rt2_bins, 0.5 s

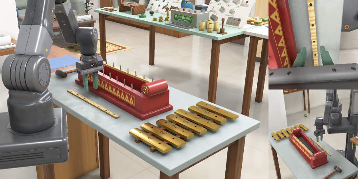R 281 344 858, 0 0 -100, -88 -48 0, 36. Base. Camera 187 -1141 1441, 18 91 -37, 98 -19 -1

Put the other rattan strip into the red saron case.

0 126 127 105 128 128 128 171 128 128 128
